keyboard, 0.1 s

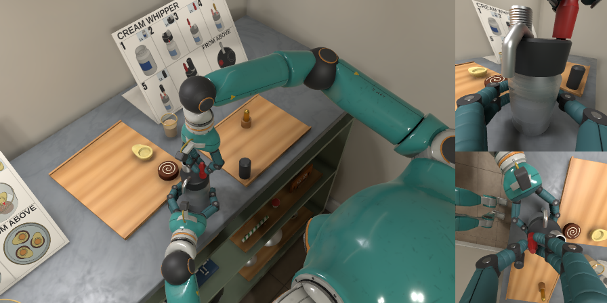R -63 789 587, -1 100 0, -88 -1 48, 7, tips 0 -13 145, 12 11 147, -12 11 147. L -90 908 597, 10 19 98, 99 0 -10, 65, tips 0 44 145, 12 -38 146, -12 -38 146. Base. Camera 963, 0 78 63, 100 1 0

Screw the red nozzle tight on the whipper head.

R> x7 thumb 0 1 -1 index 0 -1 -1 middle 0 -1 -1 L> x15
